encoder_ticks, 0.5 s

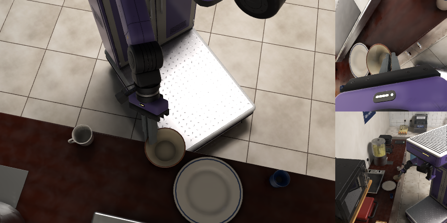R joints 159 92 -117 138 57 -36 -115, 389 -379 44, 51 -30 -80, -85 -35 -41, 6. Torso joints 414. Camera 633 -479 1005, -28 18 -94, 55 84 0
3853,3094,712,3619,2693,1643,736,6,414

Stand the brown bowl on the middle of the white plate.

3762,3116,794,3625,2742,1596,790,4,411
